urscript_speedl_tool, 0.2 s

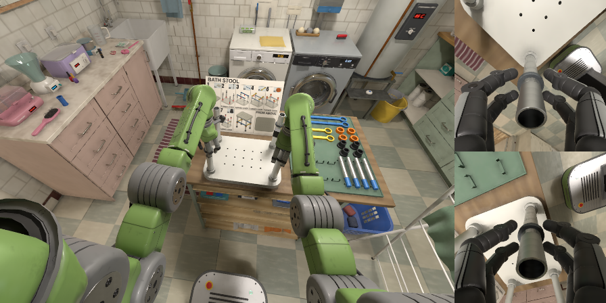R 216 608 445, 0 100 0, -45 0 -89, 35, tips 19 -25 147, 18 26 146, -18 26 147, -18 -26 147. L -81 609 486, 0 100 0, 60 0 -80, 35, tips 19 26 146, 18 -25 147, -18 -25 146, -18 26 147. Base. Head 8 52. Camera 810, 0 79 61, 100 0 0

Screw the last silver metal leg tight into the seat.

speedl(in_tool([0.004, 0.002, 0.005, -0.01, 0.00, -2.24]), a=5) # right
rq_move(185) # right
set_thumb([0.000, 0.000, 0.000]) # right
set_index([0.000, 0.000, 0.000]) # right
set_middle([0.000, 0.000, 0.000]) # right
set_ring([0.000, 0.000, 0.000]) # right
speedl(in_tool([0.002, -0.002, -0.002, 0.02, 0.03, -2.23]), a=5) # left
rq_move(184) # left
set_thumb([0.000, 0.000, 0.000]) # left
set_index([0.000, 0.000, 0.000]) # left
set_middle([0.000, 0.000, 0.000]) # left
set_ring([0.000, 0.000, 0.000]) # left
set_base([0.000, 0.000, 0.00])
set_head([0.00, 0.00])
